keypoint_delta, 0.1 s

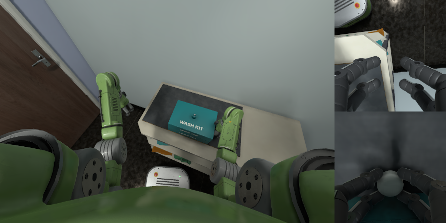R 355 770 297, 0 100 0, -41 0 -91, 19, tips 19 -17 147, 18 18 147, -18 16 147, -18 -17 147. L -267 612 383, 1 100 0, -87 1 50, 27, tips 19 21 146, 18 -22 147, -18 -22 147, -18 22 146. Base. Camera 813, 0 85 52, 100 0 0

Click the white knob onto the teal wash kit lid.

R500501500494499486506499513t500503498i500495498m500495498r500504498 Lt500500500i500500500m500501500r500500500 B500500500
